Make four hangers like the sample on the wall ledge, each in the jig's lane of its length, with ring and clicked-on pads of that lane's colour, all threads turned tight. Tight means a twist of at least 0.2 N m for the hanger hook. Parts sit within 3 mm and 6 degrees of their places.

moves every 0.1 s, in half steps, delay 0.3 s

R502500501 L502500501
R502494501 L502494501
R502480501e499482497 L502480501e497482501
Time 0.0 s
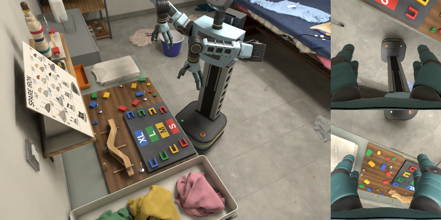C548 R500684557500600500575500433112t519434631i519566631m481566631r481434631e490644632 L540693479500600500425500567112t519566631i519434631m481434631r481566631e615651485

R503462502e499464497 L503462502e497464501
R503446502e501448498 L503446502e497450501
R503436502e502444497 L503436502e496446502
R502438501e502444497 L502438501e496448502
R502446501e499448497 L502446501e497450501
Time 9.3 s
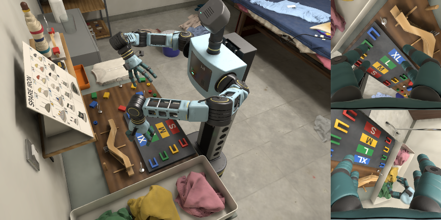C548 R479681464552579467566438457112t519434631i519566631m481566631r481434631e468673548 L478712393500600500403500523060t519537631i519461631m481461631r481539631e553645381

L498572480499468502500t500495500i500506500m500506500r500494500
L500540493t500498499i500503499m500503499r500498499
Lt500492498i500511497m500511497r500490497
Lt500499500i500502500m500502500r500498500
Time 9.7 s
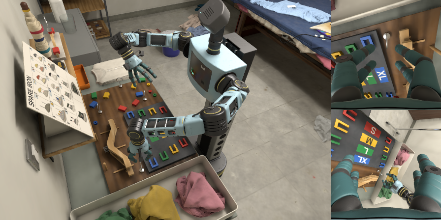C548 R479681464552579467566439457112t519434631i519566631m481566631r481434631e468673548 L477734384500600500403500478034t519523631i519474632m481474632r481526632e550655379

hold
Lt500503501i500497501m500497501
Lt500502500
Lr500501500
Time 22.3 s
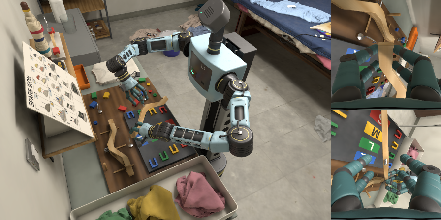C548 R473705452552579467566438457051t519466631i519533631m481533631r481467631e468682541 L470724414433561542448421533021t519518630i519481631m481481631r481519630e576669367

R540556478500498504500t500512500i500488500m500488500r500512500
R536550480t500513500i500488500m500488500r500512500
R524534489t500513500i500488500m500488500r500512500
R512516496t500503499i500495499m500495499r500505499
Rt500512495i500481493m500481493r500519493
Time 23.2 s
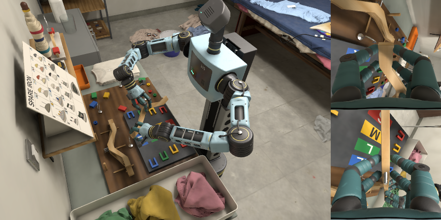C548 R480716448551580467568440458010t519487630i519513630m481513630r481487630e469686540 L470724414433561542448421533021t519518630i519481631m481481631r481519630e576669367

Rm500463474
hold
Rt500525485r500535475
hold
R501498503
R500498504
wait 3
Lt500489496i500520492m500520492r500481492
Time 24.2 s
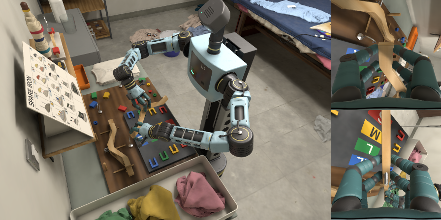C548 R480716448551580467568440458007t519489630i519512630m481512630r481489630e469686540 L470724414433561543448421533022t519519630i519481631m481481631r481519630e576669367

Lt500499500i500499500m500499500r500499500
Lt500502500i500498500m500498500r500502500
Lt500504500i500496500m500496500r500504500
Lt500511500i500490500m500489500r500510500
Lt500517501i500485500m500485500r500516500
Lt500512501i500488500m500488500r500512500
Lt500506500i500493500r500507500
hold
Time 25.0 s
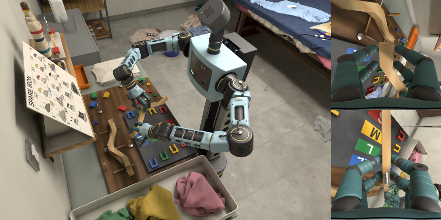C548 R480716448551580467568440458007t519489630i519512630m481512630r481489630e469686540 L470724414433561543448421533042t519529631i519472631m481472631r481528631e576669367

Lm500499500
L508490498
L524478489
R509504501501492506500 L534456484500490488500
R520510498502478515500 L538432481498472470500
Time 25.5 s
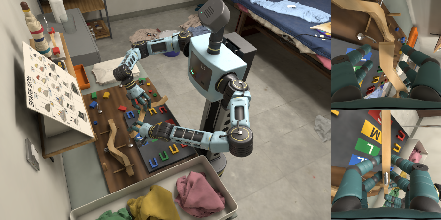C548 R480716448550580467568440458007t519489630i519512630m481512630r481489630e469686540 L470724414434561543448421533054t519535631i519465631m481465631r481535631e576669367

R535518496503460528500 L523430482496452450500
R547526497504446538500 L500450481495438437500
R553532495506436544500 L472492470494430430500e395430535
R555536495506432546500 L447542452493428429500
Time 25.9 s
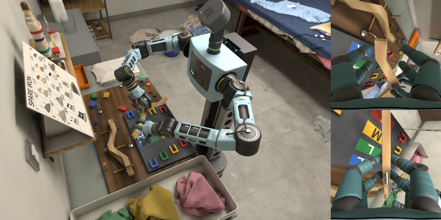C548 R482717448549583472574444463007t519489630i519512630m481512630r481489630e469686539 L475716411437568537438427528054t519535631i519465631m481465631r481535631e581667366

R558534494506430546500 L431580437491428428500
R561534494505430548500 L422602429491428428500
R560540495506432546500 L429612436491434435500
R557550496504436545500 L442614449493446448500
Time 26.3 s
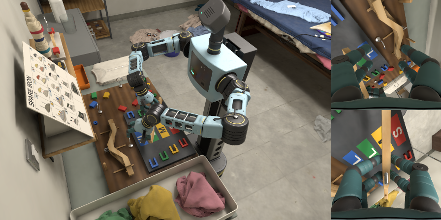C548 R490723447532594490594467495007t519489630i519512630m481512630r481489630e469683530 L470718404460591513408460497054t519535631i519465631m481465631r481535631e567656371

R548556499504448535500 L461606468494462465500
R531554500502468523500 L481586485496478481500
R515542502501486510500 L493558496
R506524502 L500530500
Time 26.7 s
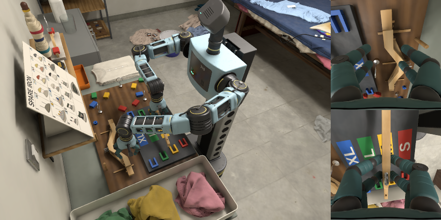C548 R501733446504600502593496537007t519489630i519512630m481512630r481489630e472681517 L458740391497600502408498461054t519535631i519465631m481465631r481535631e535666390

hold
hold
hold
hold
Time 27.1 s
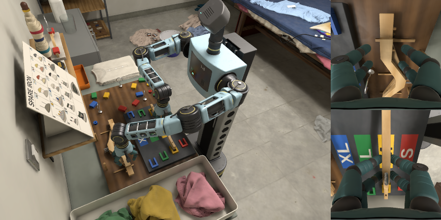C548 R502738446499600502590500543007t519489630i519512630m481512630r481489630e473682516 L457747390501600501410501457054t519535631i519465631m481465631r481535631e531672394

R501506503
R501512503500498500500
R502516501
R503514499503498499500
R505512496
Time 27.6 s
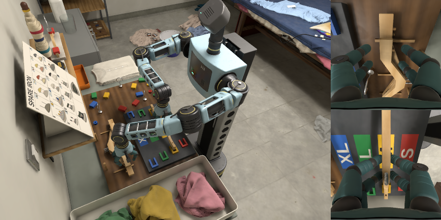C548 R502739446499600502590500543007t519489630i519512630m481512630r481489630e473682516 L457748390500600500410500457054t519535631i519465631m481465631r481535631e531672394

R507510493502500501500
R506512494499500502500
R503514499496500500500
R498514506494500498500
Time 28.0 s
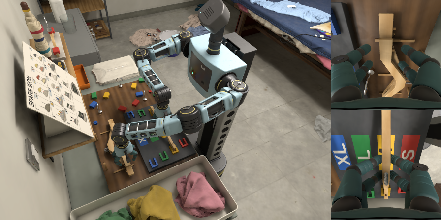C548 R502742446499600504590499544007t519489630i519512630m481512630r481489630e474684515 L457747390500600500410500457054t519535631i519465631m481465631r481535631e531672394

R499514509493500496500
R500510507495500497500
hold
hold
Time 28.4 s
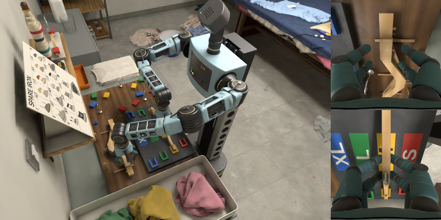C548 R503744446500600501590500544007t519489630i519512630m481512630r481489630e474685515 L457747391500600500410500457054t519535631i519465631m481465631r481535631e531672394

hold
Rt500519490i500470482m500471482r500528483 L503522502t500494500i500506500m500506500r500494500
Rt500507497i500489495m500489495r500510495 L503544502t500488500i500512500m500512500r500488500
R500490500t500499500i500501500m500501500r500499500 L503542502t500488500i500512500m500512500r500488500
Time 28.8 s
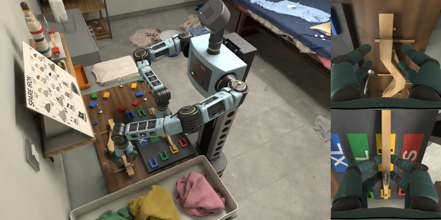C548 R503745446501600500590499544007t519489630i519512630m481512630r481489630e473686517 L457747390500600500410500457054t519535631i519465631m481465631r481535631e531672394

R500482500t500497500i500503500m500503500r500497500 Lt500488500i500512500m500512500r500488500
R501468503t500495500i500505500m500505500r500495500 Lt500498500i500505499m500505499r500496499
R502458504500502500500t500481500i500518500m500518500r500482500 Lt500490497i500517495m500517495r500484495
R497446505499506497500t500479501i500520501m500520501r500480501 L503498502t500498500i500504499m500505499r500496499
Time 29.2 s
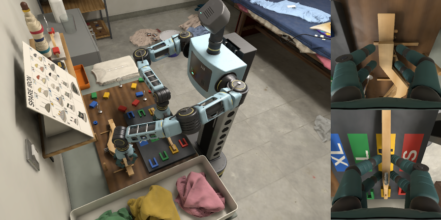C548 R502745446501600500590499544011t519487630i519514630m481514630r481487630e473686517 L457753390500600500410501457034t519524631i519475631m481475631r481525631e531675395

R488438504500510493500t500484501i500515501m500516501r500484501 Lt500488496i500518494m500518494r500482494
R475434510500520486500 Lt500480492i500529486m500530486r500470486
R463434514499530478500t500499500m500503500 L503494502t500476489i500535481m500535480r500464481
R451436518498538473500 L503476502m500535480
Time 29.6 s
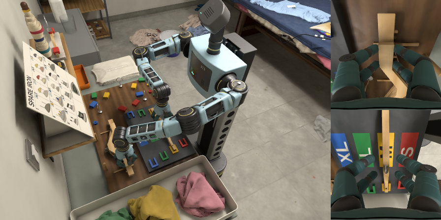C548 R502737446502600499591499542044t519469631i519530631m481529631r481471631e472683517 L457754390500600500410500457025t519521631i519480630m481480631r481521630e531675395

R445438520498542470500 L504454505500504504500
R444440521498544470500 L511428516500514514500i500535480
R444440521499546468500 L520412529502528530500
R445440520499546468500 L530420543504542543500
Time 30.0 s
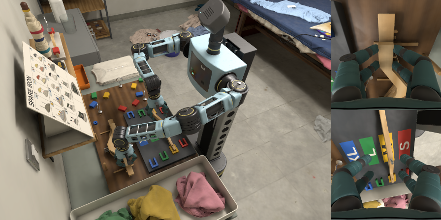C548 R495726448515599497596487525051t519466631i519533631m481534631r481466631e470680523 L457752390500600500409500457022t519519630i519481630m481481631r481519630e531675395

R445442520499546468500 L538436552506552551500e600450421
R445442520499544468500 L539452558507558556500e601472429
R444442521499544468500 L538460560506560558500
R444444521499544468500 L537462561508560559500
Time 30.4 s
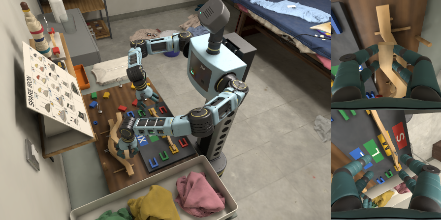C548 R484714452534593488594466495051t519466631i519534631m481534631r481466631e468679533 L461738396478598503405479478022t519519630i519481630m481481631r481519630e545662381

R447448521498544470500 L537464561508560559500
R458462514499542471500 L538464560508560559500
R473480505498540473500 L536464556506558558500
R493502496500528481500 L531470548506550551500
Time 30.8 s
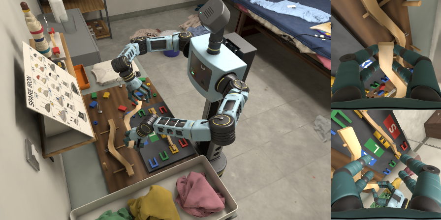C548 R475705454545587478583450474051t519466631i519534631m481534631r481466631e468678537 L465731406452586516413451506022t519519630i519481630m481481631r481519630e559660373

R508520491499516490500 L524478537503540540500
R515524491 L514486523503524525500
R514520492
R509512496 L503496507502504504500
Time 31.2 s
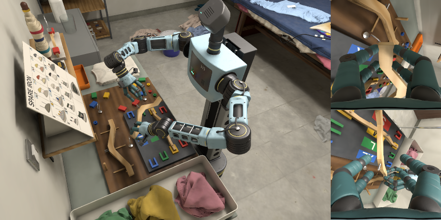C548 R472702454552579467567439457051t519466631i519534631m481534631r481466631e468680542 L471725416435565539443424531022t519519630i519481630m481481631r481519630e575667367

L502500504
hold
hold
hold
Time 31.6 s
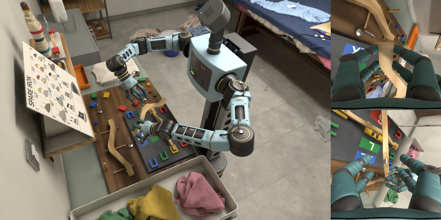C548 R473705453552579467566439457051t519466631i519534631m481534631r481466631e468681542 L471724418434561543449421533022t519519630i519481630m481481631r481519630e577669367

R517522492499500502500t500506500i500494500m500494500r500506500
R532544483497498505500t500512500i500488500m500488500r500512500
R540556478t500512500i500488500m500488500r500512500
R536552480t500512500i500487500m500488500r500512500
R525534487t500512500i500487500m500488500r500512500
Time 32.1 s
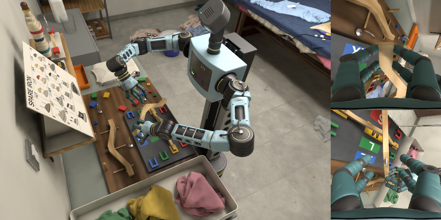C548 R474706452551579467566439457050t519467631i519533631m481534631r481467631e468681542 L472724417434561543449421533022t519519630i519481630m481481631r481519630e577669367

Rt500510500i500489500m500488500r500511500
Rt500507498i500488496m500488496r500512496
Rt500503500i500496500m500496500r500504500
Rt500509496i500486494m500488495r500512495
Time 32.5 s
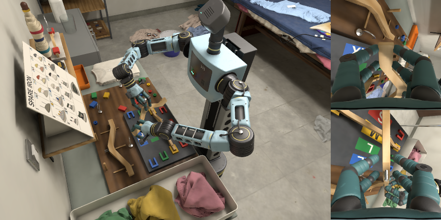C548 R480715449550580466568439459020t519482631i519519631m481520631r481481631e469686541 L472724417434561543449421533022t519519630i519481630m481481631r481519630e577669367

Rt500519491i500472485m500474486r500527486
Rt500527484i500460471m500461473r500538473
Rm500462473
Lt500478491
Lt500483494i500527487m500528486r500473487
Lt500494499i500510497m500510497r500490497
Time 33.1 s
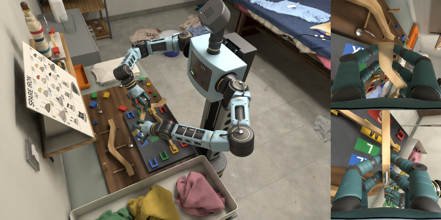C548 R480716448550579466568439459007t519489630i519512631m481512630r481489630e469686541 L471724417434561543448421533022t519519630i519481630m481481631r481519630e577669367

Lt500501500i500499500m500499500r500501500
Lt500503500i500497500m500497500r500503500
Lt500505500i500495500m500495500r500505500
Lt500515500i500485500m500485500r500515500
hold
Lt500509501i500490500m500490500r500510500
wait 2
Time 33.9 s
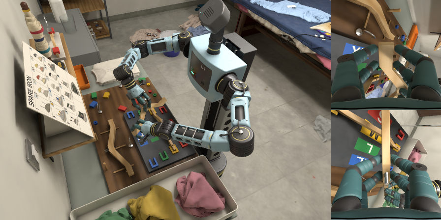C548 R480716448550580466568439459007t519489630i519512631m481512630r481489630e469686541 L472724417434561543448421533041t519529630i519472631m481472631r481528631e577669367

L503496502
L516486494
R505500503501498503500 L531472482499496497500
R523506505502486511500 L547464459497482482500
R546514506503470521500 L553466439496464465500
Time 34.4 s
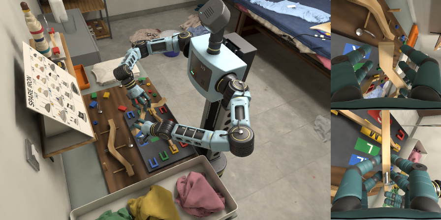C548 R480716448550580466568439459007t519489630i519512631m481512630r481489630e469686541 L472724417434561543448421533053t519535631i519466631m481465631r481534631e577669367

R568524508505452534500 L540484426496448446500e511462502
R585530508505440541500 L515508420495436433500e459452509
R592534511506432546500 L477538417494430427500
R594536512508430548500 L443564414492426426500
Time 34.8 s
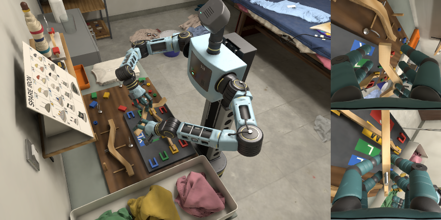C548 R483717449548583471574444463007t519489630i519512631m481512630r481489630e469685540 L478719411436568536439426529053t519535631i519466631m481465631r481534631e585667366

R594536512508430548500 L420580414492426426500
R597538512506430546500 L412588418491428428500
R594544512507434545500 L423594435492438438500
R587552512505440541500 L440596453492452452500
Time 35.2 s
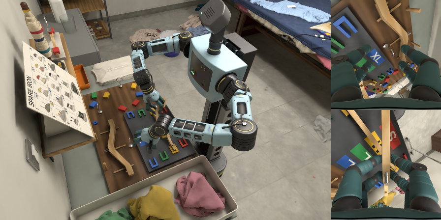C548 R500724451529595492596471500007t519489630i519512631m481512630r481489630e469682528 L476727393464592511407464494053t519535631i519465631m481465631r481535631e564659371

R560556510503458528500 L467586474494470472500
R533552507 L485568490496484488500
R514534504500492504500 L497542501
R505516503 L501520503
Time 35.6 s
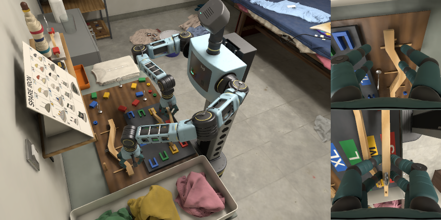C548 R513731453506600501594494533007t519489630i519512631m481512630r481489630e472680518 L464742382495600502407496464053t519535631i519465631m481465631r481535631e542666383

hold
hold
hold
R501504503501500498500
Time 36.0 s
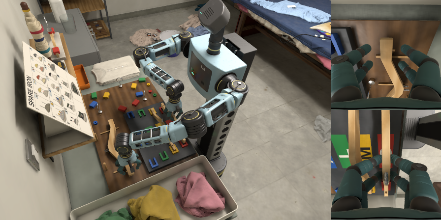C548 R518738453499600502590500543007t519489630i519512631m481512630r481489630e473682514 L462751380500600501410501457053t519535631i519465631m481465631r481535631e535673389

R501510503
R500514500
R501514498503500499500
R505512496
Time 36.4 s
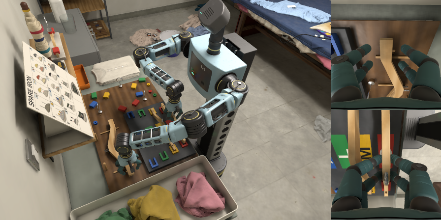C548 R517739454499600502590500543007t519489630i519512631m481512630r481489630e473682514 L462751380500600500410500457053t519535631i519465631m481465631r481535631e535673389

R507510493
R506512494
R503514499496500500500
R500514504492500497500
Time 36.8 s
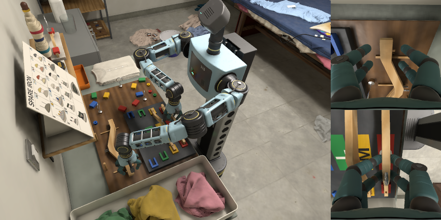C548 R518742453500600504590499543007t519489630i519512631m481512630r481489630e474683514 L462751380500600500410500457053t519535631i519465631m481465631r481535631e535673389

R499514509492500497500
R500510507
hold
R501500503498500499500
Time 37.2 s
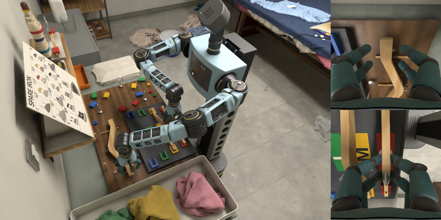C548 R518744453501600501590499543007t519489630i519512631m481512630r481489630e474685515 L462751380500600500410500457053t519535631i519465631m481465631r481535631e535673389

hold
hold
Rt500519490i500468480m500470482r500529482 L502522501t500494500i500506500m500506500r500494500
Rt500507497i500488495m500489495r500511495 L502542501t500488500i500512500m500512500r500488500
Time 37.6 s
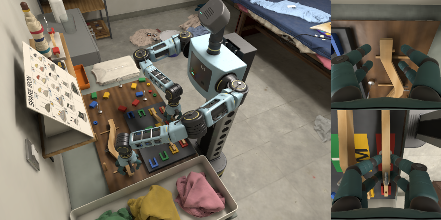C548 R518745453502600500590499543007t519489630i519512631m481512630r481489630e473685516 L462751380500600500410500457053t519535631i519465631m481465631r481535631e535673389

R501490503t500499500i500501500m500501500r500499500 L502542501t500488500i500512500m500512500
R501478503t500497500i500503500m500503500r500497500 L503522502t500488500i500512500m500512500r500488500
R501462503t500495500i500505500m500505500r500495500 Lt500494500i500505500m500505500r500496500
R499450502500502500500t500482500i500518499m500517500r500482500 Lt500495500i500505500m500505500r500496500
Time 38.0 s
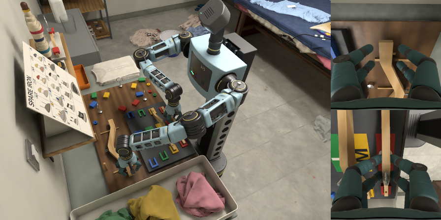C548 R518745453502600500590499543009t519488630i519513631m481513631r481488630e473685516 L462756380500600501410500457040t519527631i519472631m481472631r481528631e535675390

R489440502500508496500t500479500i500520499m500520500r500479500 Lt500498499i500501500m500502499r500499500
R476432504499514490500t500484501i500516500m500516500r500484500 Lt500489496i500516495m500516495r500485496
R456432506499524483500i500508500m500508500 Lt500480491i500529486m500529486r500472487
R441436508498532477500r500497500 L501494503t500474487i500537479m500537479r500465480
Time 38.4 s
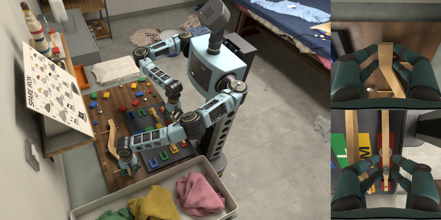C548 R517738453502600499591499542029t519477630i519522631m481522631r481478631e473683516 L462757380500600500410500457026t519520632i519478631m481479631r481521631e534677391

R431442508498538473500 L502476504t500475488m500536480r500466481
R425444510498540473500 L503452507500504504500
R424446509499542471500 L504426517500514514500t500476489
R425446510499542471500 L508410529502528527500
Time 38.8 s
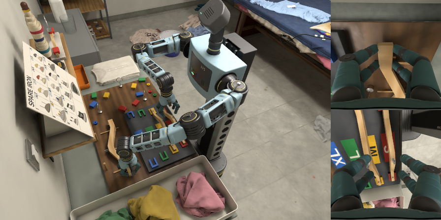C548 R509727454512599498595489528052t519466631i519534631m481534631r481467631e470680522 L462757380500600500410500457022t519518630i519480631m481481631r481518630e534677391

R426446508499542471500 L513414544504542543500
R428446509498542473500 L515430555505552553500e595454432
R426446508498542473500 L516444560506558558500
R425448510498542473500 L515450562508560559500
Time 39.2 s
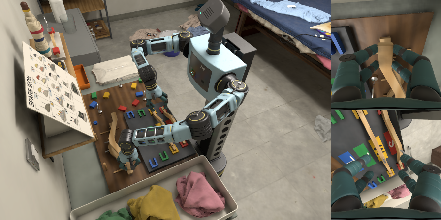C548 R496717455529595492596471504052t519465631i519534631m481534631r481466631e468679532 L462745383490599500406491467021t519518630i519480631m481481631r481518630e540669384

R425448510499540471500 L513454562508560559500
R425450510499540471500 L514456561508560559500
R433456505498542470500 L512456560508560559500
R443470500498542473500 L513458558506558558500
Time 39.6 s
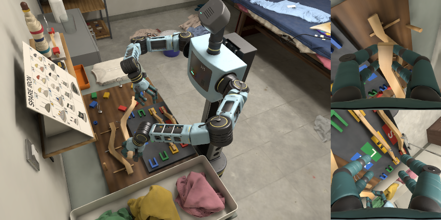C548 R483708455542589482587455480052t519465631i519534631m481534631r481466631e468678539 L464735393459590511409459499021t519518630i519480631m481481631r481518630e557663374

R469496492498532480500 L510464549506550551500
R496518488498518489500 L507472538505538541500
R513528487 L505482522504524524500
R515524491
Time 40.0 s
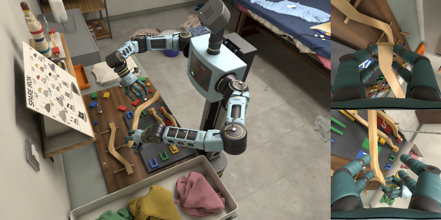C548 R472701455551581470570441461052t519465631i519534631m481534631r481466631e467678542 L465727404438572532433430526021t519518630i519481630m481481631r481518630e570668368

R512514496500502500500 L502496504502504504500
hold
R503502502500500500500
hold
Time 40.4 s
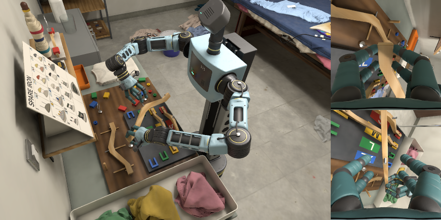C548 R473705453552579467566438457052t519465631i519534631m481534631r481466631e468680542 L465724408434562542448421534021t519518630i519481630m481481631r481518630e575672367

hold
R517522492499498502500t500506500i500494500m500494500r500506500
R530544483498496503500t500512500i500488500m500488500r500512500
R538556477t500512500i500488500m500488500
R534550479t500512500i500488500m500488500r500512500
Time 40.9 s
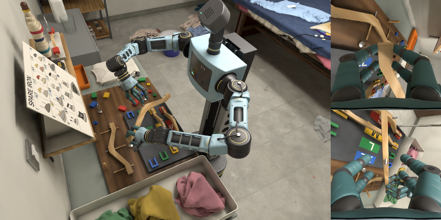C548 R473705453552579467566438457052t519465631i519534631m481534631r481466631e468681542 L465724408434562542449421534021t519518630i519481630m481481631r481518630e575673367

R523534486t500513500i500488500m500488500r500512500
R512516496t500511500i500488500m500489500r500512500 L502498504
Rt500507498i500489497m500489497r500510497
Rt500503500i500496500m500496500r500504500
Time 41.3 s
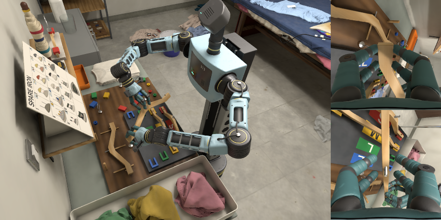C548 R478713449551579467568439459029t519478631i519523631m481522631r481477631e468684541 L465724408434562542448421534021t519518630i519481630m481481631r481518630e575673367

Rt500510496i500488495m500487495r500512495
Rt500520490i500474486m500473485r500526486
Rt500528483i500461473m500461472r500538473
Rt500526484i500462474m500462473r500536475
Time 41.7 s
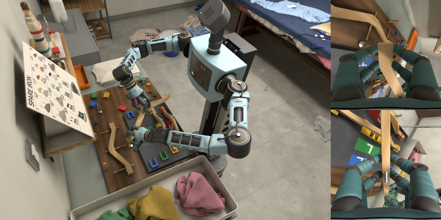C548 R480716448551579467568439459009t519488631i519513631m481513631r481487631e469685540 L465724408434562542448421534021t519518630i519481630m481481631r481518630e575673367

Ri500462473m500462473r500536475
Rm500462472 Lt500482492i500528486m500528486r500474487
Lt500494498i500510497m500510497r500491497
Lt500501500i500499500m500499500r500501500
Lt500503500i500497500m500497500r500503500
Lt500505500i500495500m500495500r500505500
Lt500516500i500485500m500485500r500516500
hold
Lt500510500i500490500m500490500r500511500
hold
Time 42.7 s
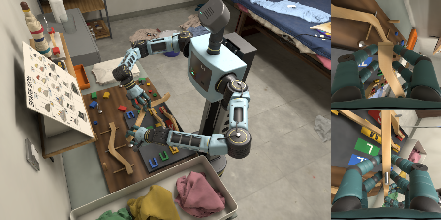C548 R480716448551579467568439459007t519489630i519513630m481512631r481489630e469685540 L465724408434561543448421533028t519521630i519477631m481477631r481521630e575673367

Li500499500m500499500
L504498500
L515488495
R502500501501498503500 L527474487499498497500
